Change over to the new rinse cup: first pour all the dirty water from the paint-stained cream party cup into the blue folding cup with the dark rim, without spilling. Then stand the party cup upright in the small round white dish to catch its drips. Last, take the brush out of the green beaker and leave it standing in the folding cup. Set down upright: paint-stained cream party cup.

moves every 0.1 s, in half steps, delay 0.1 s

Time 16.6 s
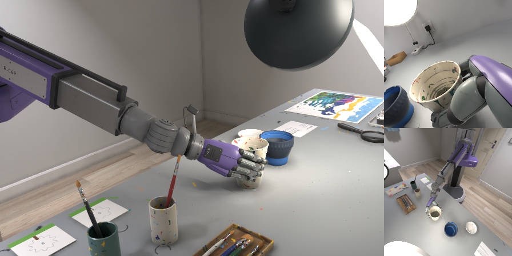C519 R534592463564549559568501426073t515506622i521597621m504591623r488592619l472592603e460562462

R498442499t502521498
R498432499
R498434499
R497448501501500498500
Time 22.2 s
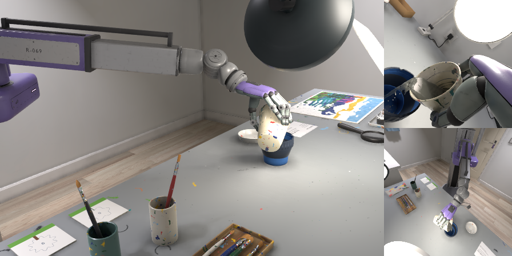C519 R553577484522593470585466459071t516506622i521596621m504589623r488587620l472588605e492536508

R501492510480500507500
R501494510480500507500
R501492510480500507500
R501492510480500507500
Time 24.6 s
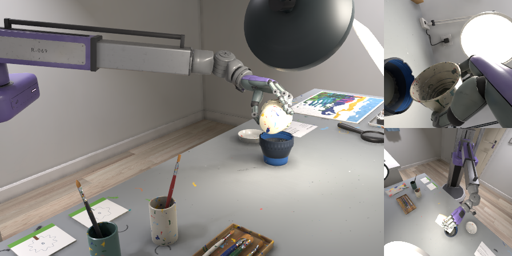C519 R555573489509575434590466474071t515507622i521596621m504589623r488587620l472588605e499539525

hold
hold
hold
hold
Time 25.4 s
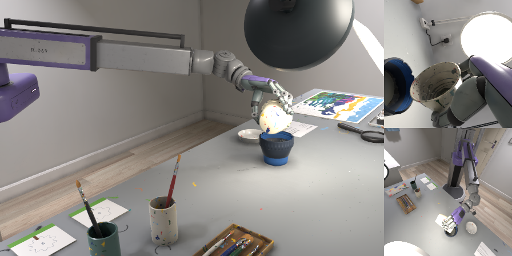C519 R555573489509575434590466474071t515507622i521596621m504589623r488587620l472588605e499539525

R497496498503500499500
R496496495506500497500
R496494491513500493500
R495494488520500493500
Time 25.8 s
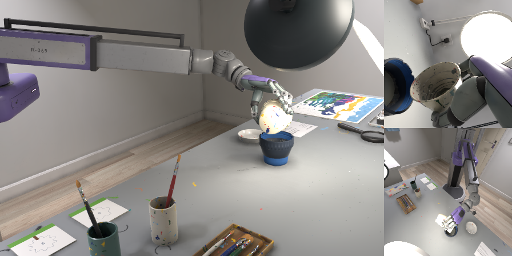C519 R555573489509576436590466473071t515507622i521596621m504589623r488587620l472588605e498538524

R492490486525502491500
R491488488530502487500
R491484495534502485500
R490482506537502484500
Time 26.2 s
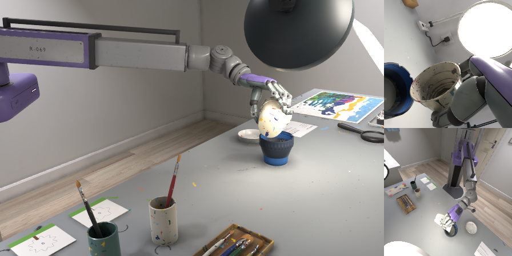C519 R554572487514585449588465466071t515507622i521596621m504589623r488587620l472588605e496534518

R490480522535504483500
R489478535534506480500
R489476549534508480500
R487478555534510480500
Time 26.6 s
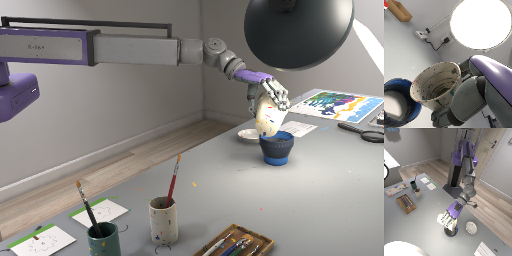C519 R553569492524593471582464455071t515507622i521596621m504589623r488587620l472588605e491529516

R489484560534510480500
R489490560532510479500
R490494563532508479500
R488498562532508479500
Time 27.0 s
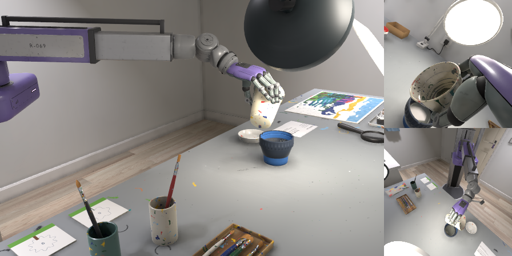C519 R551566504536593491573466442071t515507622i521596621m504589623r488587620l472588605e485527521

R488500562534508480500
R489502565534508480500
R490504563534510480500
R488506562532510479500
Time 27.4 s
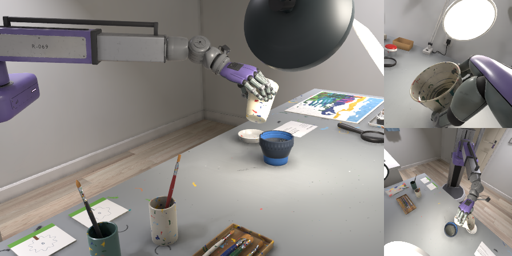C519 R550566518549587509565471430071t515507622i521596621m504589623r488587620l472588605e480530528

R488512562532508479500
R488518562532508479500
R491524557534508480500
R490532550534508480500
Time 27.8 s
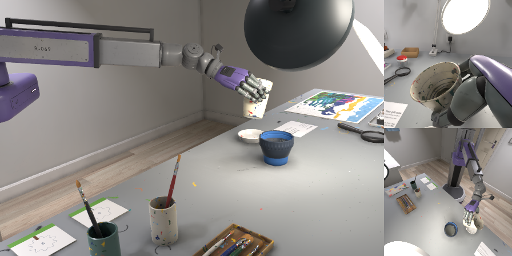C519 R548568532562575524556479420071t515507622i521596621m504589623r488587620l472588605e475535536

R492538539532508479500
R492542530531508481500
R494540519527508485500
R496536511523506488500
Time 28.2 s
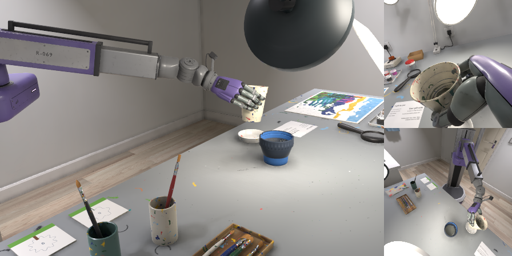C519 R547575541573558535549491413071t515507622i521596621m504589623r488587620l472588605e471546541

R496526503516504493500
R498516499510502494500
R497506496
hold
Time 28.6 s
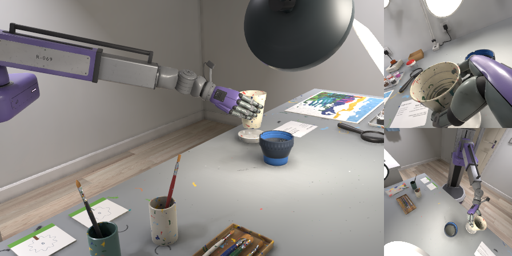C519 R547581543578549539546498411071t515507622i521596621m504589623r488587620l472588605e470553542

R498498499
hold
R498498499
hold
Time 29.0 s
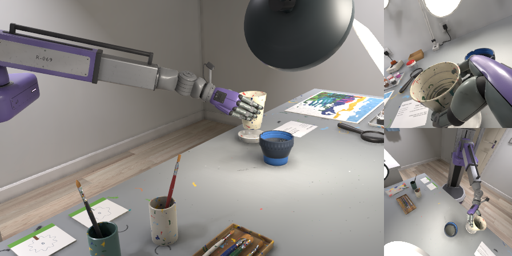C519 R547581543578548540546498411071t515507622i521596621m504589623r488587620l472588605e470554542

hold
hold
hold
hold
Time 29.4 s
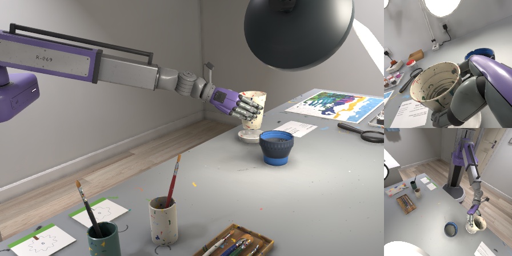C519 R547581543578548540546498411071t515507622i521596621m504589623r488587620l472588605e470554542

hold
hold
hold
hold
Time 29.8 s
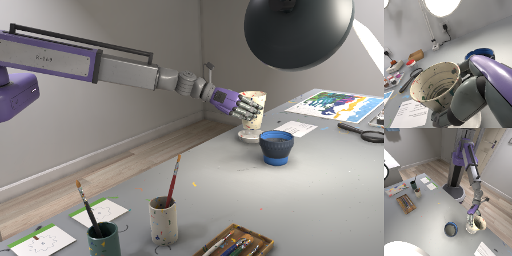C519 R547581543578549540546498411071t515507622i521596621m504589623r488587620l472588605e470554542

hold
hold
hold
hold
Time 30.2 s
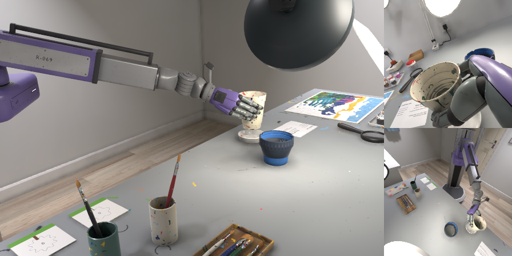C519 R547581543578548540546498411071t515507622i521596621m504589623r488587620l472588605e470554542

hold
hold
R498502499
R497510496
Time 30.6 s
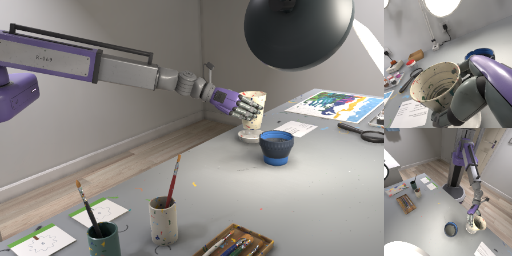C519 R547581543578548540546498411071t515507622i521596621m504589623r488587620l472588605e470554542

R497520496
R497528496
R497532498500502500500
R497530498
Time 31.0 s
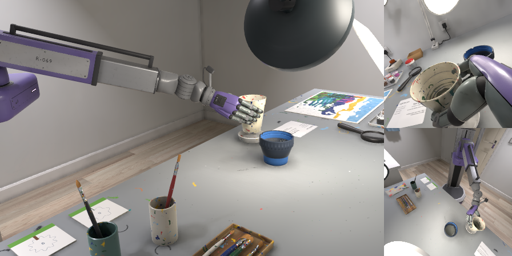C519 R547584542578548540546498411071t515507622i521596621m504589623r488587620l472588605e470557542

R498524499
R498518499t502516499i500496501m500494500
R498510499t501505500i500499500m500498500
R498504499t500499500i500501500m500501500
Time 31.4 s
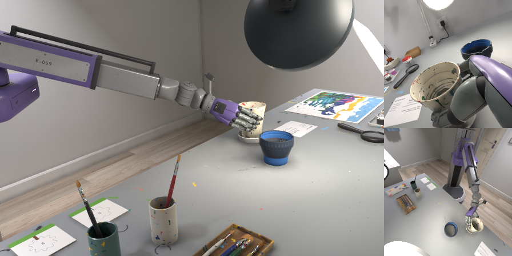C519 R547591542578549539545498411071t515507622i521596621m504589623r488587620l472588605e470562542

Rr500501500l500501500
Rt499500500m500501500r500502500
Rt499500500i500501500m500501500l500502499
Rt499498500i500502499m500503500r500504500l500503499
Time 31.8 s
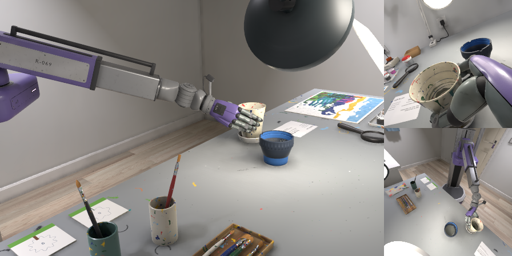C519 R547592542578549539545498411076t515504622i521598621m504591623r488588620l472588605e470563542

Rt500492500i500506498m500508500r500508500l500507497
Rt500495500i500502500m500503500r500506500l500505498
Rt500496500i500502500m500504500r500506500l500505498
Rt500496500i500501500m500505500r500505500l500505497
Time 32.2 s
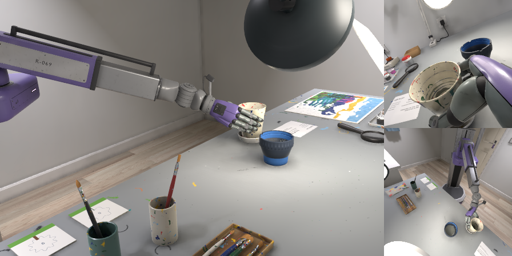C519 R547592542578549539545498411085t515499622i521602620m504596623r488594620l472593603e470563542

Rt500493500m500509500r500508500l500507496
Rr500505500
hold
Rr500502500
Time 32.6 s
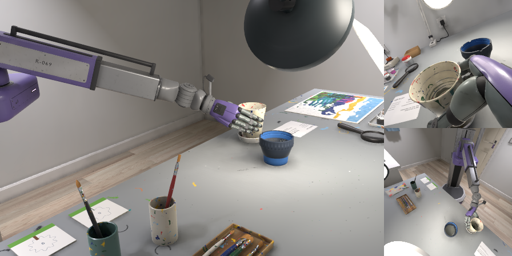C519 R547592542578549539545498411093t515491622i521603619m504604623r487603620l472601599e470563542

R493498496r500502500
R488496493r500502500
R476490486
R463486479
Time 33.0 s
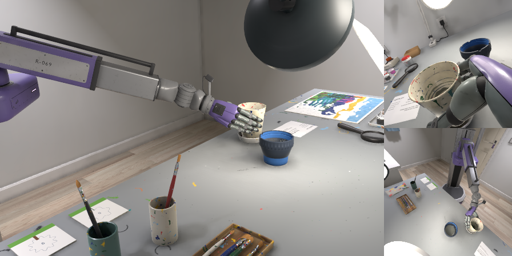C519 R546592542578549539545498411093t515490622i521603619m504605623r487605620l472602598e469562542

R448476473498500499500
R441464469m500499500l500499500
R447444472493498501500t500504499i500496501m500496499r500496500l500497502
R459428479486496504500t500507500i500493502m500492500r500492500l500495503
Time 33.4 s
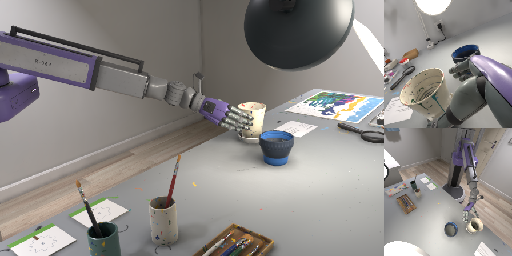C519 R537587537578549538545497411093t515490622i521603619m504605623r487605620l472602598e460558538

R473414483479496504500t500510500i500491503m500490500r500490500l500493504
R486404481474498506500t500511500i500493502m500489500r500490499l500493503
R493406468470498508500t500511500i500494502m500489500r500490499l500493503
R494416453470498513500t500511500i500493501m500489500r500490500l500492503
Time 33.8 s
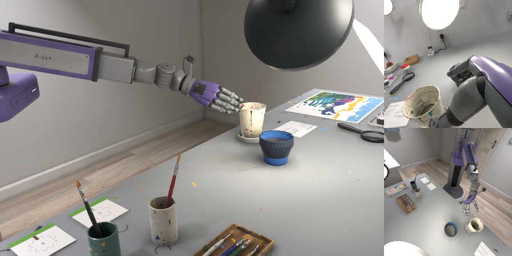C519 R530571533576556533547487413079t515500622i521594622m504594623r487595620l472594602e453544535

R493430432471500516500t500509500i500491501m500489500r500489500
R489442413471502518500t500507500i500489501m500489500r500489500l501493502
R489448402472502521500t500506500i500489500m500489500r500489500l501492502
R487450401472500521500t500505500i500489500m500489500r500489500l501491502
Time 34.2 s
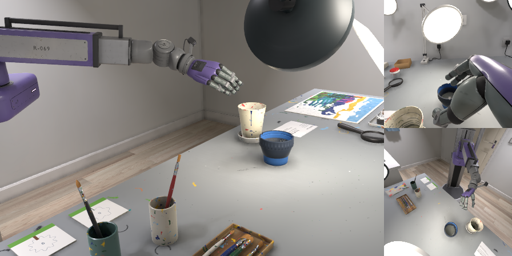C519 R529558522570568522550476417058t515511622i521586623m504582623r487583620l472587605e454529528

R482454401473498524500t500506500i500492500m500495500r500495500l500492502
R475460401475496525500t500506500i500495500m500495500r500495500l500491501
R465468403478494527500t500507500i500494500r500497500l500496501
R455474404480492528500t500508500l500496500
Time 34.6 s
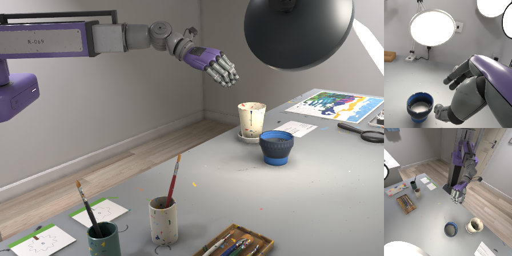C519 R526549502558581509555469422039t515518622i521574623m504571623r487572619l473577607e454517515

R450478405480488528500t500502499i500494500m500498500
R447482406482486529500t500501500i500499500m500499500l500499500
R445482407484484528500t500502500l500499500
R443482406484482528500m500501500
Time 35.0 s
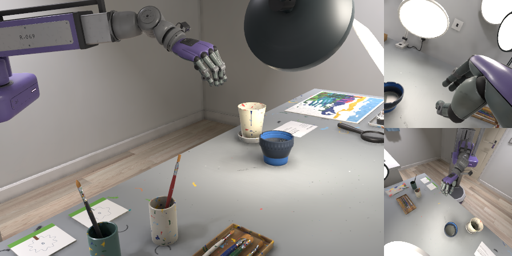C519 R516545482541591500566470431028t515524622i521568623m504568623r488569619l472571608e450509500

R443484406485480526500
R445484407486478524500
R444484404486476524500
R443482406487474523500
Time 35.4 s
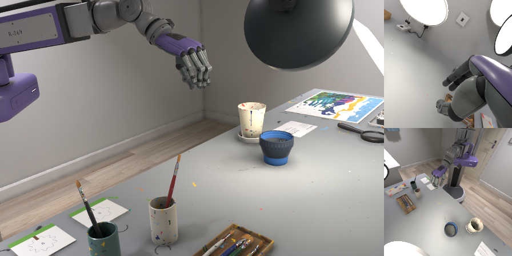C519 R503542461522597494581479445027t515527622i521569623m504569623r488569619l472571608e444502484

R443484406486472520500
R443484406487470518500
R443484406488468516500
R442486408488466514500
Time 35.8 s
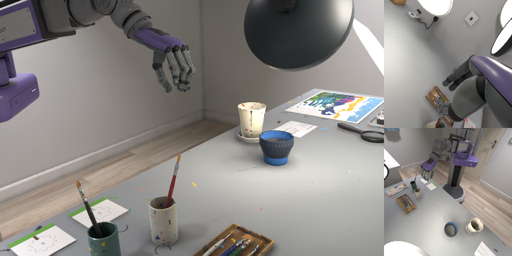C519 R491539442510599489592487463027t515527622i521569623m504569623r488569619l472571608e438497466

R437494412490466510500
R432504421491464509500
R427516429489464508500
R422528435490462506500
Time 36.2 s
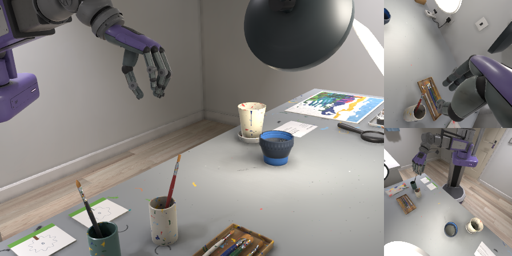C519 R479537424505598483599492488027t515527622i521569623m504569623r488569619l472571608e429495447

R417536440492462502500
R415542443493462501500
R414544445490462497500
R413544447490462494500
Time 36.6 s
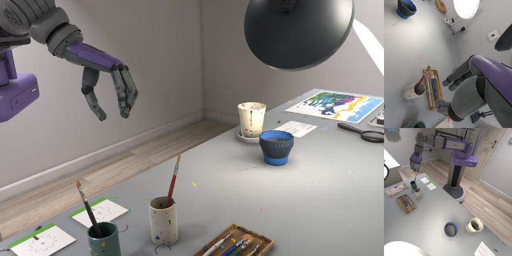C519 R464543412508597479599494512027t515527622i521569623m504569623r488569619l472571608e415500432

R421546449491462491500
R434550454492464489500
R456552464492468489500
R475550475494472490500
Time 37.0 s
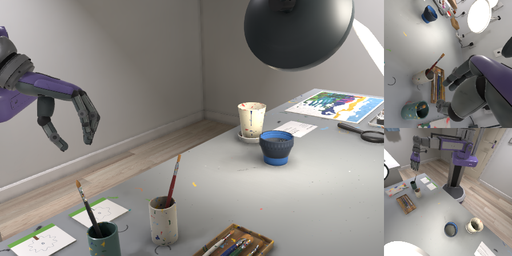C519 R447554400522595477591489541027t515527622i521569623m504569623r488569619l472571608e400510419

R490540485496478491500
R499528493498484495500
R502514497499492497500
hold
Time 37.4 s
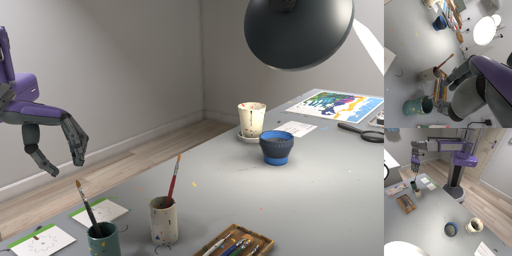C519 R444562396532592478582485555027t515527622i521569623m504569623r488569619l472571608e396519411

R499500502
hold
hold
hold
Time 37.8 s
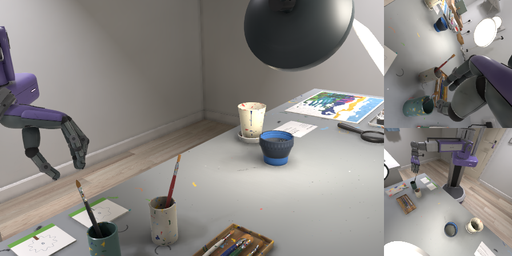C519 R444563396532592479581484556027t515527622i521569623m504569623r488569619l472571608e396519411

hold
R502498501
R503500502
hold
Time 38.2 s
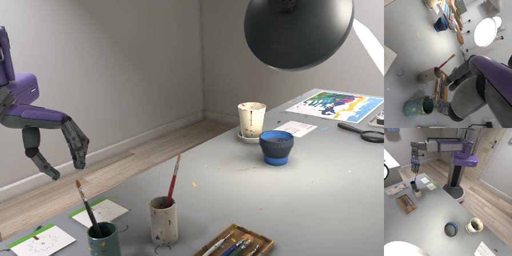C519 R445563396532592479581484556027t515527622i521569623m504569623r488569619l472571608e396519411

hold
R499498502
hold
R499500502
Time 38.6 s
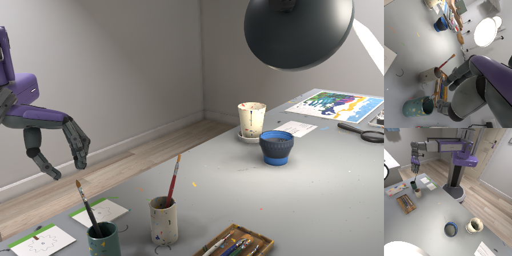C519 R445563396532592479581485556027t515527622i521569623m504569623r488569619l472571608e396519411

R503506502
R506516501499500502500
R511528501
R514540499499500502500
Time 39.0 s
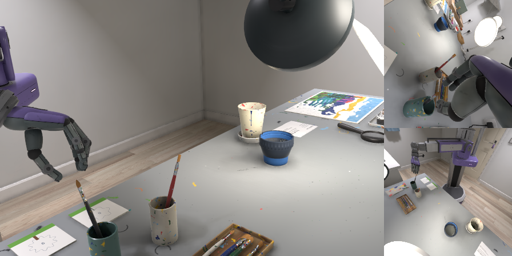C519 R445565397532592479581485556027t515527622i521569623m504569623r488569619l472571608e397521411

R516546495
R517546491t500503500i500496500m500497500r500497500l500497500
R514540492t500504499m500499500r500496500
R510530494t500501500i500498500r500499500l500499500
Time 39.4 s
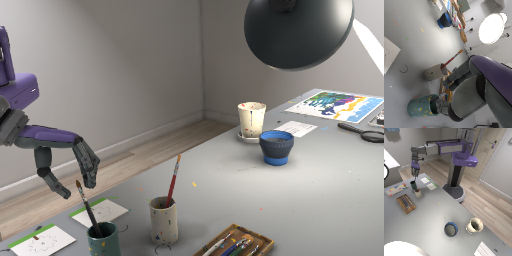C519 R448574395531592478581486556026t515527622i521568623m504568623r488569619l472570608e400528410

R506518497t500501500m500498500r500499500l500499500
R503508499i500499500
R502502501i500499500r500499500
Ri500497500l500499500
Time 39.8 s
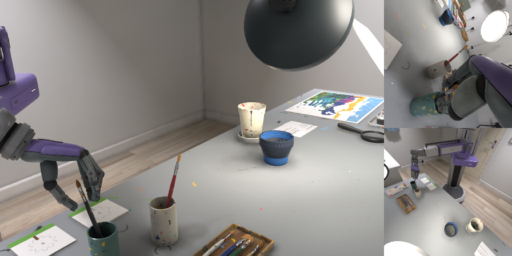C519 R450578394531592478581486556021t515529622i521566623m504566623r488566619l472568608e402532409

Rt500504500i500494499m500496500r500496500l500496500
Rt500505500i500494499m500495500r500495500l500495500
Rt500505500i500495499m500494500r500495500l500495500
Rt500505500i500495499m500494500r500495500l500496500
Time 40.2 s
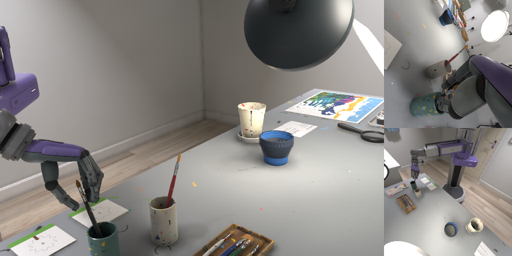C519 R450579394531592478581486556014t515532622i521560622m504562623r488563619l472564608e402532409

Rt500504500i500495499m500494500r500495500l500496500
Rt500504500i500495499m500494500r500495500l500496500
Rt500505500i500496499m500494500r500495500l500495500
Rt499505500m500499500r500495500l500495499
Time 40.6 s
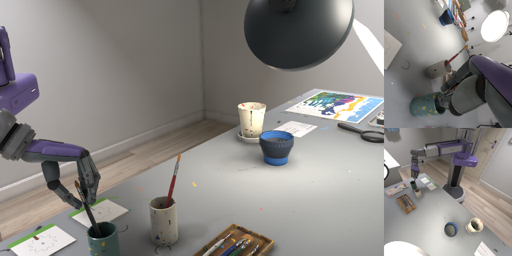C519 R450578394531592478581486556003t516537622i521555621m504556623r488558620l472560608e402532409

R499496502t500503499m500499499r500494500l500494499
R497490501t500506497i500498499m501497498r500494500l500494499
R495474504t500504497
R493458508t500505498i500497499m501495498
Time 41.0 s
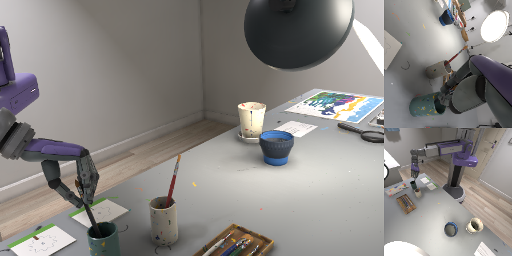C519 R450578394531592478581486556000t516539623i521552620m504555624r487551620l472553607e401531409

R490440510m500494498
R490426510
R489422512t500506498m500496499
R490426510t500507498
